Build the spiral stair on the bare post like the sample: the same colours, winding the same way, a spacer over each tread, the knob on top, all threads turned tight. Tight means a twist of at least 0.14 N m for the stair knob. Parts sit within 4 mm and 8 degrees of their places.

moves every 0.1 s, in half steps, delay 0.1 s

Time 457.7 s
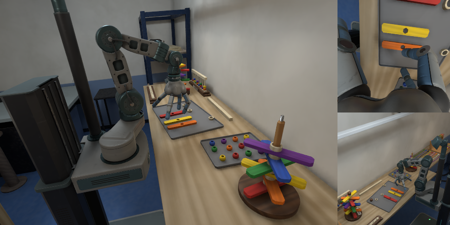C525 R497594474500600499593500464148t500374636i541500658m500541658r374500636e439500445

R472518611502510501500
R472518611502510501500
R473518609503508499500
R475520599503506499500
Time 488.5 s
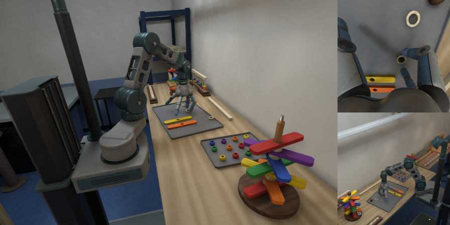C525 R512613517500600500590500456148t500374636i541500657m500541658r374500636e471510471

hold
R500502500
hold
hold
Ri497500501m500497501
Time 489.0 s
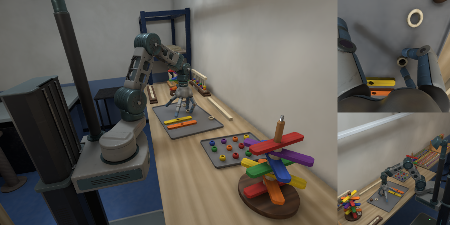C525 R512615517500600500590500456148t500374636i541500657m500541658r374500636e471511472

hold
Ri497500501m500497501
Ri497500501m500497501
Ri497500501m500497501
Ri497500501m500497501
Ri497500501m500497501
Ri497500501m500497501
Ri497500501m500497501
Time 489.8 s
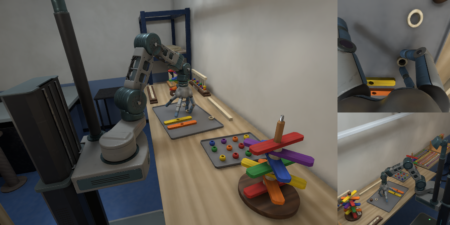C525 R512615517500600500590500456142t500374636i535500660m500535660r374500636e471511472

Ri497500501m500497501
Ri497500501m500497501
Ri497500501m500497501
hold
R501492498i497500501m500497501
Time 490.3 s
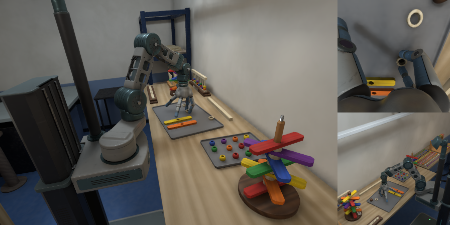C525 R512615517500600500590500456140t500374636i533500662m500532662r374500636e471511472

R503476495
R508460479
R516450452i497500500m500497500
R524448425
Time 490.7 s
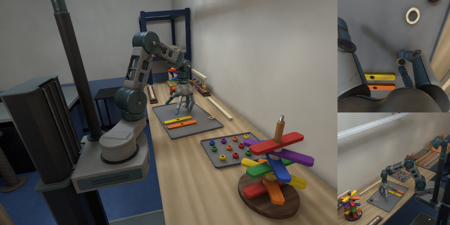C525 R513609514500600500590500456140t500374636i532500663m500532663r374500636e470509470

R530450408
R534452401
R535452399
R535452399
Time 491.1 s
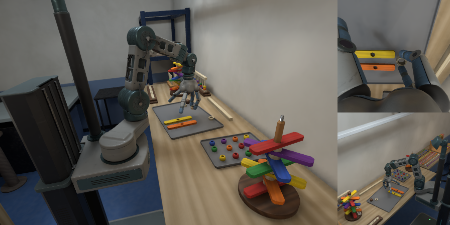C525 R520599495500600501590500456140t500374636i532500663m500532663r374500636e467504457

R532454400
R532454400
R535452399
R535452399e493498472
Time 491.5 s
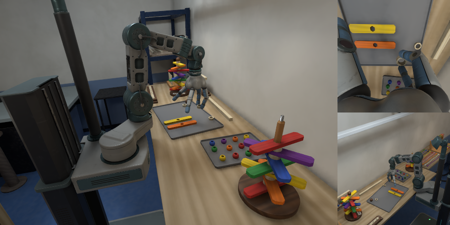C525 R526589474500600501590500456140t500374636i532500663m500532663r374500636e464501447

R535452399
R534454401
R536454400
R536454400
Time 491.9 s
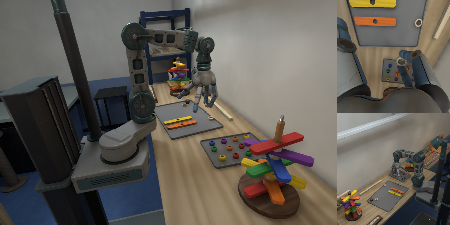C525 R533579453500600500590500456140t500374636i532500663m500532663r374500636e463501440

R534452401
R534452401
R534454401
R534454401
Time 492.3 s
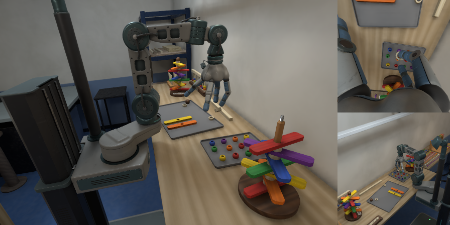C525 R541569432500600500590500456138t500374636i530500663m500530663r374500636e468501435

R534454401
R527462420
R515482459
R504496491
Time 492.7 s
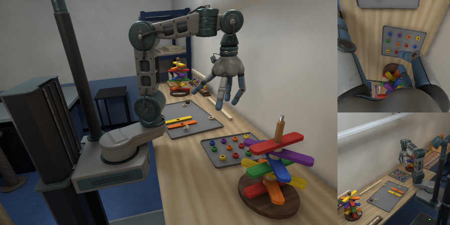C525 R547560414500600500590500456137t500374636i530500663m500530663r374500636e475501428

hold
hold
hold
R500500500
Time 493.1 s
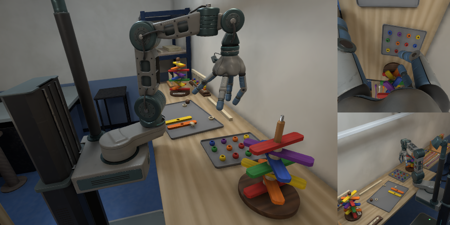C525 R547560414500600500590500456137t500374636i530500663m500530663r374500636e476501428

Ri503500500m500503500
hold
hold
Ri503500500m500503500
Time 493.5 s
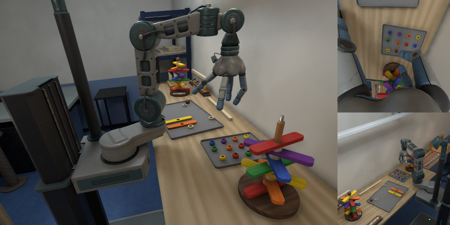C525 R547560414500600500590500456139t500374636i532500663m500532663r374500636e476501428

Ri503500500m500503500
Ri503500499m500503499
Ri503500499m500503499
Ri503500499m500503499
Ri503500499m500503499
Ri503500499m500503499
Ri503500499m500503499
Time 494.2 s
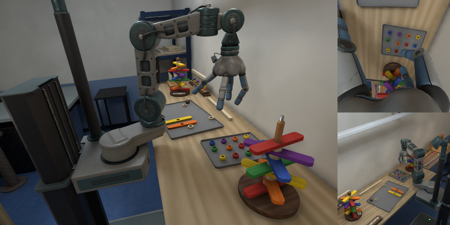C525 R547560414500600500590500456145t500374636i537500661m500537661r374500636e476501428

Ri503500499m500503499
Ri503500499m500503499
R499500502i504500498m500504498
R491508514500506500500i502500498m500502498
R482518529500514500500i500500498m500500498
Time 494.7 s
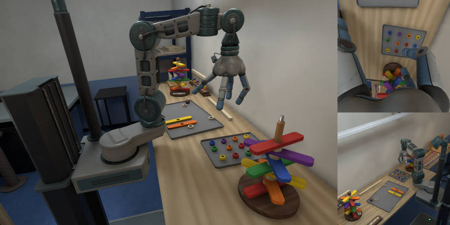C525 R547560414500600500589500455149t500374636i542500660m500542660r374500636e476501428

R467534551500524500500m500499498
R456546570500532500500i499500499
R449552580500538500500
R447554583500540500500
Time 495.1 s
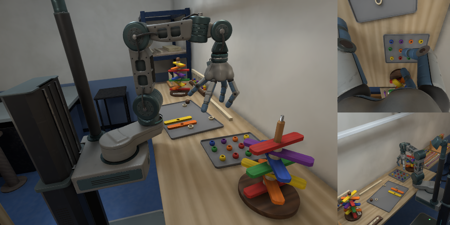C525 R539568426500600500579500439148t500374636i541500658m500541657r374500636e469501432

R448556582500540500500
R448556582502538501500
R450554582502538501500
R450554582500540500500
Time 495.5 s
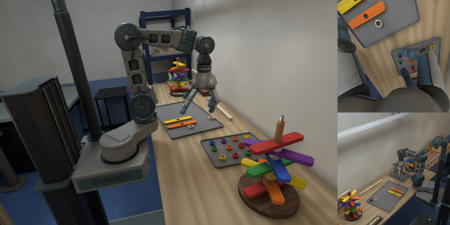C525 R529580443500600500559500419148t500374636i541500658m500541657r374500636e459501438

R452554583500540500500
R452554583501538498500
R453554580503538499500
R453556575503536499500
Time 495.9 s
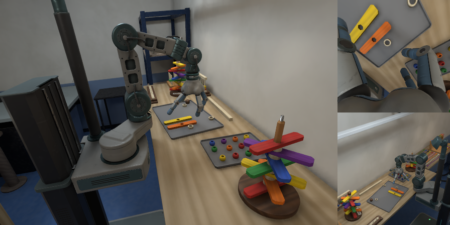C525 R518592460500600499533499406148t500374636i541500658m500541657r374500636e454501443

R466562557502528501500
R478564536500518500500
R490552515
R497534505503502499500
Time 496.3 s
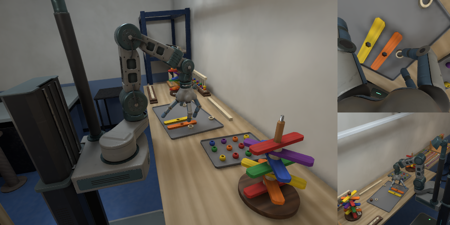C525 R512605471500600499516499401148t500374636i541500658m500541657r374500636e455501447

R500516500
R501506498
R501500498500500500500
hold
hold
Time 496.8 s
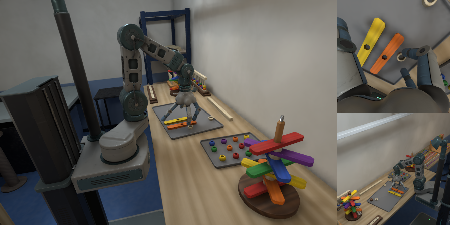C525 R512608471500600500516500401148t500374636i541500658m500541657r374500636e457501448

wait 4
R498510499
R499520497
R499528497
R501528498
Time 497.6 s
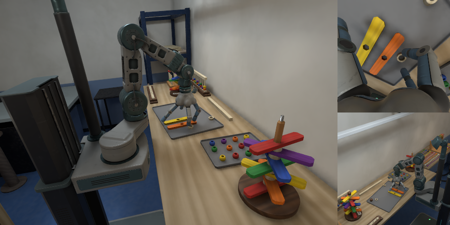C525 R512610471500600500516500401148t500374636i541500658m500541657r374500636e459501449

R498524499
R498518499
hold
R500502500
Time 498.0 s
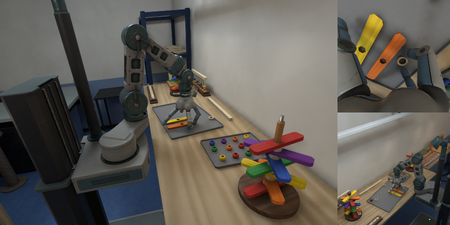C525 R512615471500600500516500401148t500374636i541500658m500541657r374500636e462502450

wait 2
Ri497500501m500497501
hold
Ri497500501m500497501
Ri497500501m500497501
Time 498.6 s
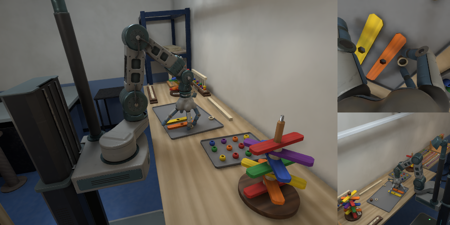C525 R512615471500600500516500401146t500374636i538500659m500539658r374500636e462502450

Ri497500501m500497501
Ri497500501m500497501
Ri497500501m500497501
Ri497500501m500497501
Ri497500501m500497501
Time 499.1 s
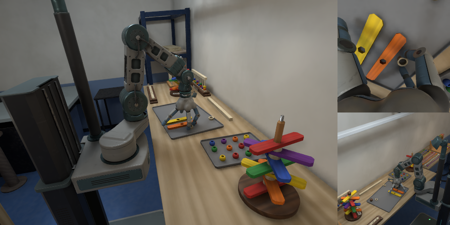C525 R512615471500600500516500401143t500374636i535500660m500535659r374500636e462502450

Ri497500501m500497501
Ri497500501m500497501
hold
Ri497500501m500497501
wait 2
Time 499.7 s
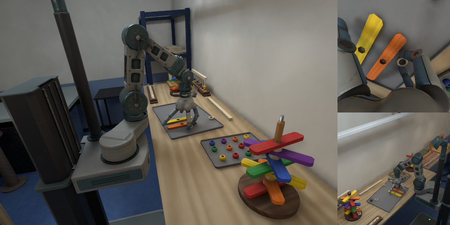C525 R512615471500600500516500401140t500374636i533500662m500533662r374500636e462502450

Ri497500500
Ri497500500m500497500
hold
R500500500
R500496500
R500490500
R500488500
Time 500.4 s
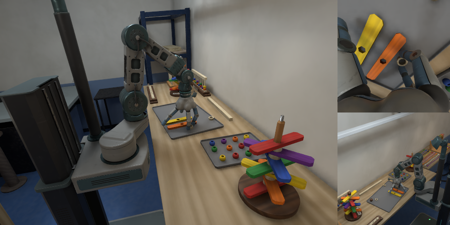C525 R512614471500600500516500401140t500374636i532500663m500533663r374500636e462502450

R500488500
R502492501
hold
hold
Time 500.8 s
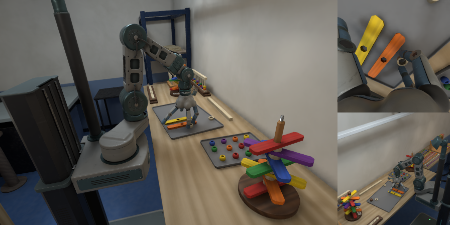C525 R512612471500600500516500401140t500374636i532500663m500533663r374500636e460501449

hold
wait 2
R500484496
R502466490
R512450470
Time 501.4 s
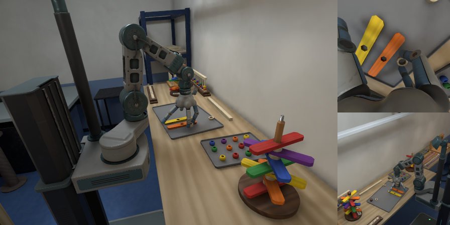C525 R512610470500600500516500401140t500374636i532500663m500533663r374500636e459501449

R522442449
R532440429
R535440417
R535442412
